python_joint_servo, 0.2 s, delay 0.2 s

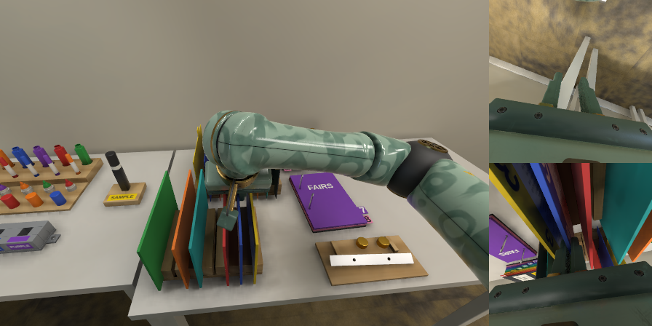R joints 89 24 -75 114 110 -134 141, 494 -74 1000, 42 -6 -91, 15 99 0, 5. L joints -16 6 -13 119 38 -95 39, 294 149 662, 19 -22 -96, 8 97 -21, 28. Torso joints 287. Base. Head -12 37. Camera 172 -18 1336, 78 -17 -61, -21 -98 0
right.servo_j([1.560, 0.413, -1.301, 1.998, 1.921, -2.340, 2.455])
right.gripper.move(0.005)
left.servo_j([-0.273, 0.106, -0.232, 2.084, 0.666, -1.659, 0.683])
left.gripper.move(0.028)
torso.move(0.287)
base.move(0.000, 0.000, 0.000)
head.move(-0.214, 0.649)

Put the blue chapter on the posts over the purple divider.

right.servo_j([1.642, 0.412, -1.305, 1.988, 2.006, -2.344, 2.470])
right.gripper.move(0.000)
